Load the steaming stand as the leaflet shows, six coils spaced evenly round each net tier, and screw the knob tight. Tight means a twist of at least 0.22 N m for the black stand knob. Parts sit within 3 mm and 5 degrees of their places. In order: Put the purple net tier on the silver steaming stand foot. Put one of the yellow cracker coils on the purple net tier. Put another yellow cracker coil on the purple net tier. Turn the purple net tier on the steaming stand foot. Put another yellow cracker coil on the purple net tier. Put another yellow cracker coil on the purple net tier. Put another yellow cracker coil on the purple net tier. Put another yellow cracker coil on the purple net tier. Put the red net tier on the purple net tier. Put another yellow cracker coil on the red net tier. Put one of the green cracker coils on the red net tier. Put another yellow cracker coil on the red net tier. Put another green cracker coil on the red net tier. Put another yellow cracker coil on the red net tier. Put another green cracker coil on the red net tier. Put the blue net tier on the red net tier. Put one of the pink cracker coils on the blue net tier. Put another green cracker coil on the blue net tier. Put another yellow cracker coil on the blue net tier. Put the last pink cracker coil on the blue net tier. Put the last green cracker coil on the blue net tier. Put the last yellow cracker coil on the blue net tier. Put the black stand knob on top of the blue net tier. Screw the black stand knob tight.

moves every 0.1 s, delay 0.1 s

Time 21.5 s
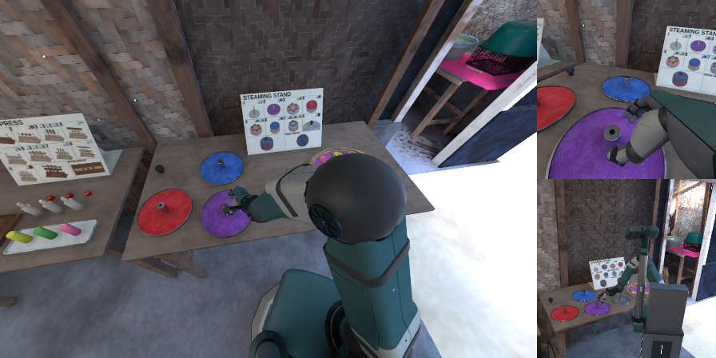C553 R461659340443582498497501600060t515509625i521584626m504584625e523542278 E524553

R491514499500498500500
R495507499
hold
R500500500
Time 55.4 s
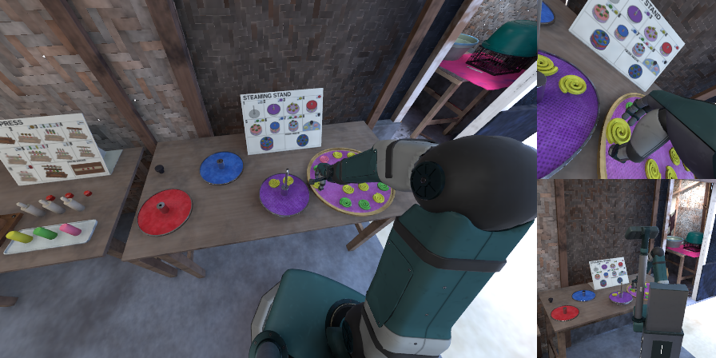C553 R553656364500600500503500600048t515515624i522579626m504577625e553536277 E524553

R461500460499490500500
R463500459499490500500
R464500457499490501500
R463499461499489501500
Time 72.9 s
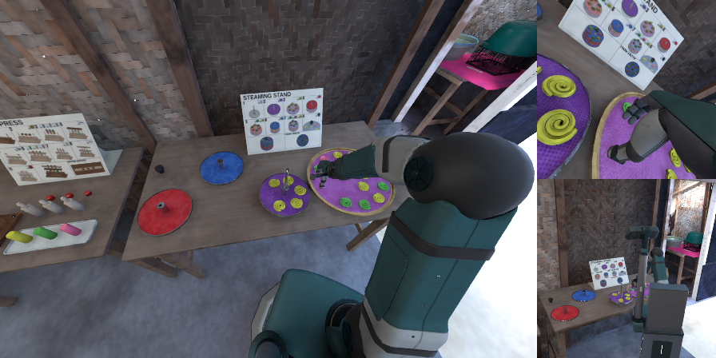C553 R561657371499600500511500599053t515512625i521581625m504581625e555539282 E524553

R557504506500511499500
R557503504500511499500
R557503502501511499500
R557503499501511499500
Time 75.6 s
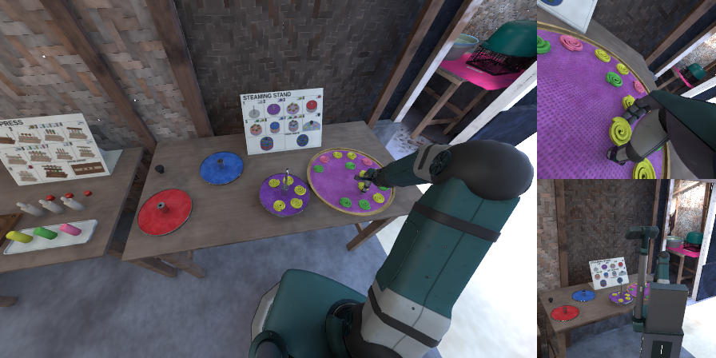C553 R612670371500600500544500590055t515511625i521581625m504582625e577550293 E524553

Rt500499500i500499500m500495500
Ri500501500m500495500
Rt500502500i500499500m500500499
Rt500508499i499496499m500500499
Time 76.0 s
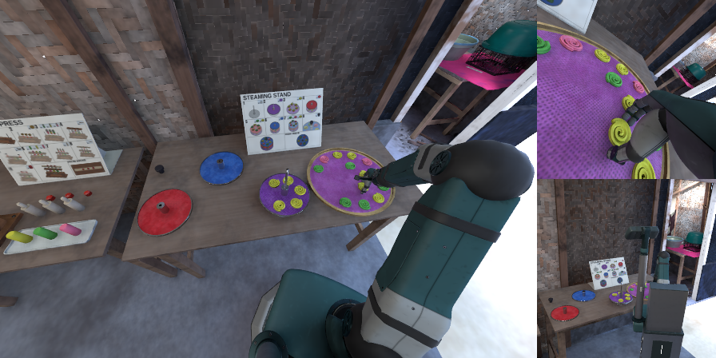C553 R612670371500600500544500590052t515510625i522579625m504576626e577550293 E524553

Rt500513498i499493499m500499499
Rt500511499m500497500
R500499500t501510499i500492499m500495499
R499492501
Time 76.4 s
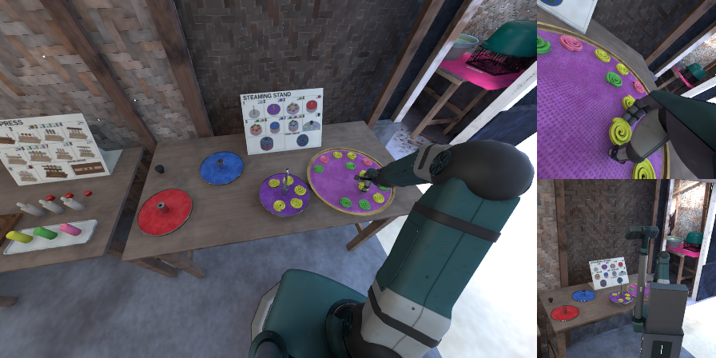C553 R612670371500600500544500590049t515513624i521578625m504578625e577550293 E524553

R496485502500499500500
R485480506500497500500
R473479512500494500500
R460484516500492500500
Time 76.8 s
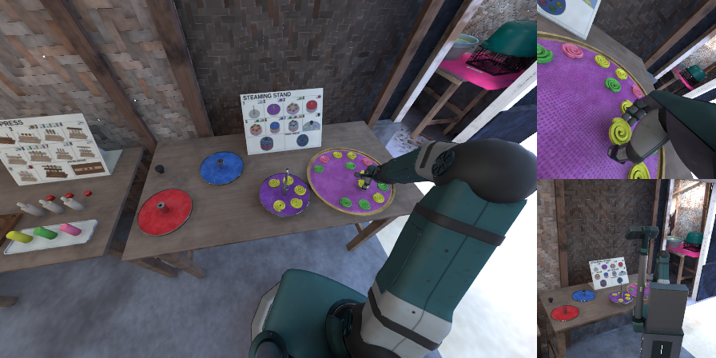C553 R610664372500600500543500590049t515513624i521577625m504577625e575548290 E524553

R451489518500490500500
R447491517500489500500
R445491516500489500500
R443491514500489501500
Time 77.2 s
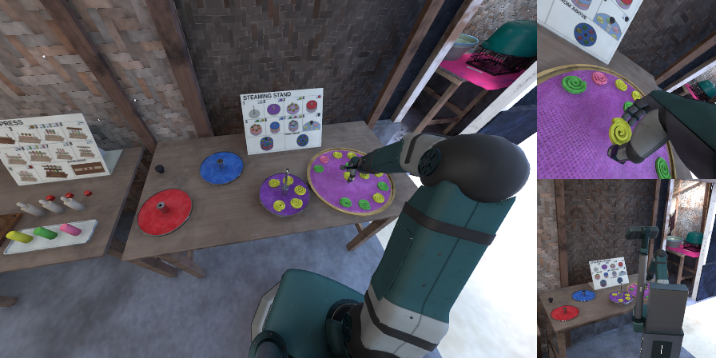C553 R591659379500600500529500596049t515513624i521577625m504577625e567545290 E524553

R443491512500489501500
R442491509500489500500t499511499m500496500
R442491506500489500500
R442491504500489500500
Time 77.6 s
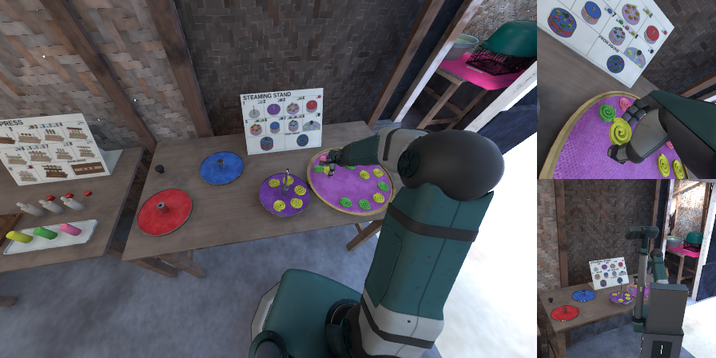C553 R567655384500600500513500599049t515513624i521577625m504577625e558544290 E524553

R442491502500489501500
R441492499500489501500
R442492496500489500500
R442491493500489500500
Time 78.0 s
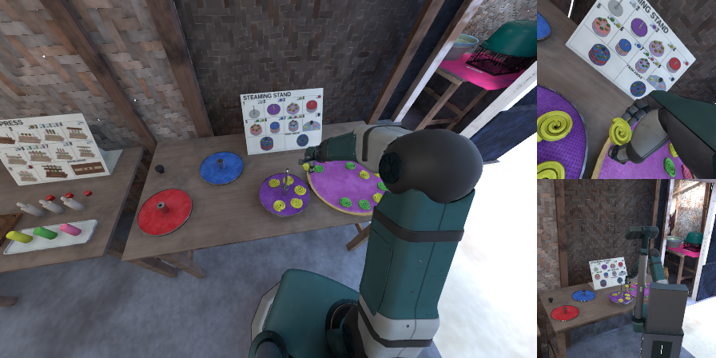C553 R543651385500600500496500600049t514513624i521577625m504577626e550543289 E524553

R443491490500489501500
R445491482500489501500
R449491474500489500500
R457490465500490500500
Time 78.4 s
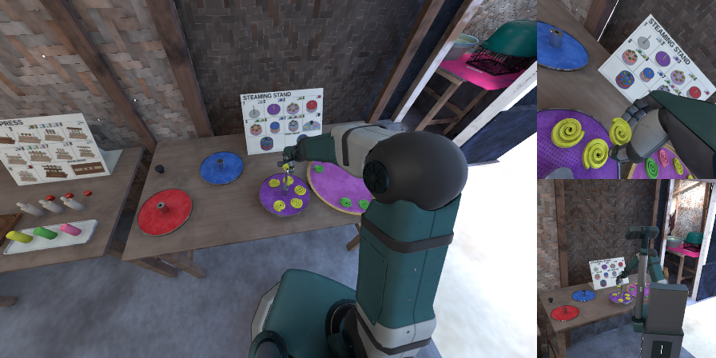C553 R520647380500600500480500598049t514513624i521577625m504577626e543541285 E524553

R464493458500491501500t501510499
R472505455500492501500
R479518458499493500500
R487531471499496500500
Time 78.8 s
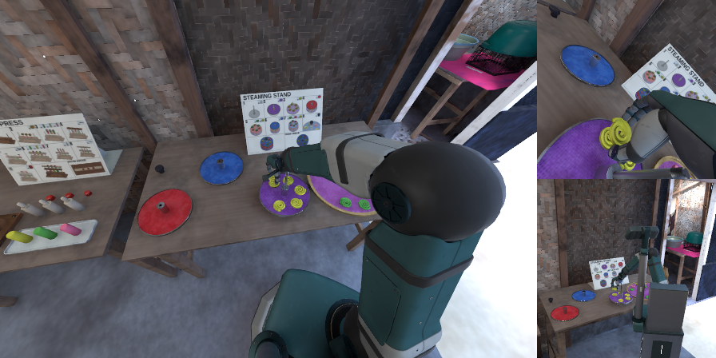C553 R505646364500600501466499594049t514513624i521577625m504577626e540536275 E524553

R493537485
R496533494
R498522498500500500500
R499511499
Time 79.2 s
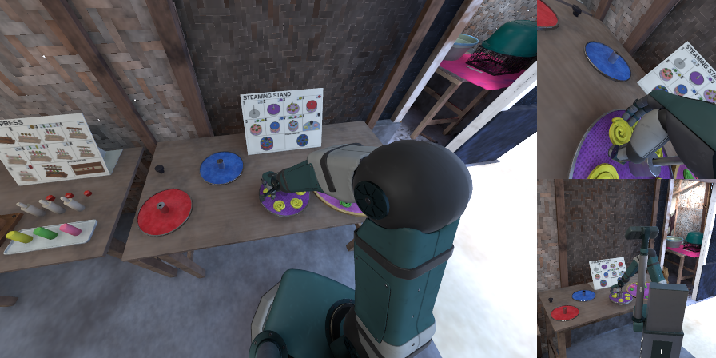C553 R501660356500600500462500593049t515513624i521577625m504577626e537539279 E524553

hold
R500500500500500500500
hold
Rt501508500i500495500m500497499
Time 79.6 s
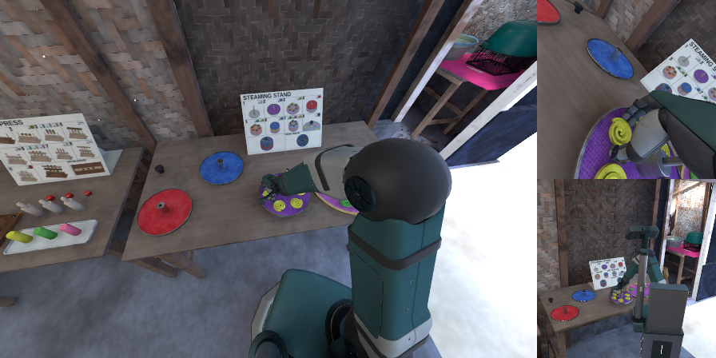C553 R501662356500600500462500593049t515513624i521577625m504577626e536540281 E524553

Rt500503500i500498500m500499500
Rt500499500i500501500m500501500
Rt500498500i500502500m500503500
Ri500502500m500502500
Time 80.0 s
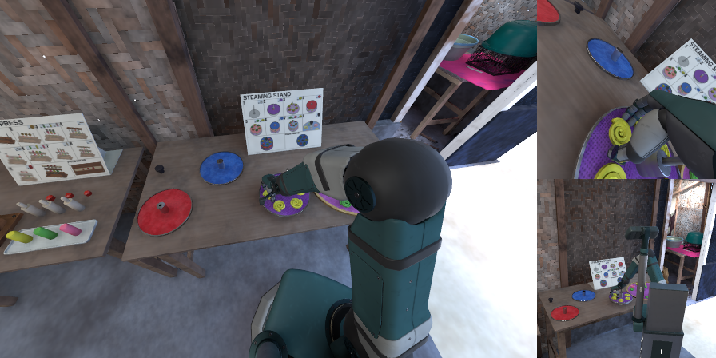C553 R501662356500600500462500593051t515511624i521578625m504577626e536540281 E524553

hold
R500499500
R499492500t500502500m500502500
R496484501500500501500
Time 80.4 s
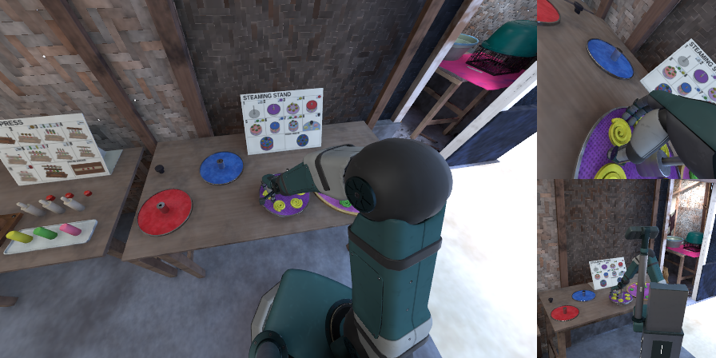C553 R501662356500600500462500593054t515511624i522580625m504579626e536540281 E524553

R486481504500501503500i500501500
R474483506500501505500
R461488509500502507500m501500500
R453494508499502508500
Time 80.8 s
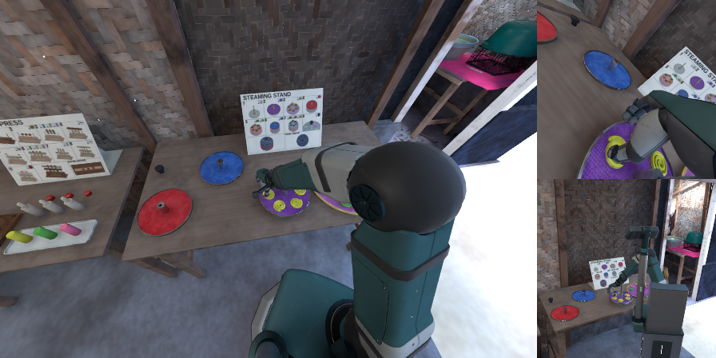C553 R493655358495600500463498593053t515512624i522580625m504581626e536538278 E524553

R450497507499502509500
R449497505499502509500
R449497502499502509500
R448498499498501509500
